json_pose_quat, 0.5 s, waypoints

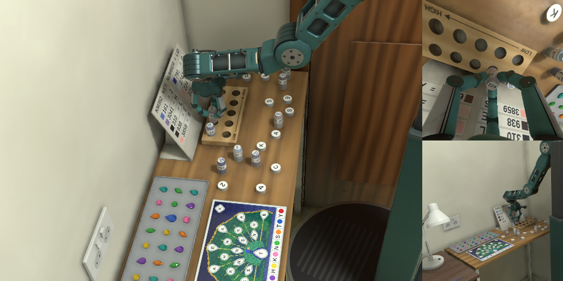R 497 83 74, 0 0 -100, -20 98 0, 20, tips 0 -19 152, 16 9 152, -16 9 152. Base. Camera -205 1067 1258, 40 -55 -74, -86 -51 -9
{"arm": {"position": [0.497, 0.083, 0.074], "rotation": [0.000, -0.101, 0.995, -0.001], "gripper": 0.020, "thumb": [0.000, -0.019, 0.152], "index": [0.016, 0.009, 0.152], "middle": [-0.016, 0.009, 0.152]}, "base": [0.000, 0.000, 0.000]}

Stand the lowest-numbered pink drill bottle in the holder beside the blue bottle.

{"arm": {"position": [0.497, 0.083, 0.053], "gripper": 0.007, "thumb": [0.000, -0.018, 0.151], "index": [0.014, 0.008, 0.151], "middle": [-0.014, 0.008, 0.151]}}
